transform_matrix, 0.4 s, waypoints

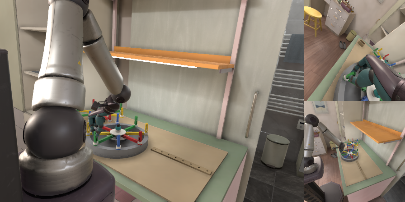R 410 234 106, 1 5 -100, 8 100 5, 0, tips 16 36 124, 17 56 126, 6 44 71, -10 40 62, -21 39 56. Base. Camera -179 -339 483, 86 45 -26, 48 -87 8
matrix: -0.997 0.078 0.007 0.410 0.079 0.996 0.052 0.234 -0.003 0.052 -0.999 0.106; gripper: 0.000; thumb: 0.016 0.036 0.124; index: 0.017 0.056 0.126; middle: 0.006 0.044 0.071; ring: -0.010 0.040 0.062; little: -0.021 0.039 0.056
base: 0.000 0.000 0.000

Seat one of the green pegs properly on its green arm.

matrix: -0.997 0.078 0.007 0.410 0.078 0.996 0.052 0.237 -0.003 0.053 -0.999 0.105; thumb: 0.017 0.052 0.118; index: 0.019 0.038 0.119; middle: 0.006 0.044 0.066; ring: -0.010 0.040 0.058; little: -0.021 0.039 0.053
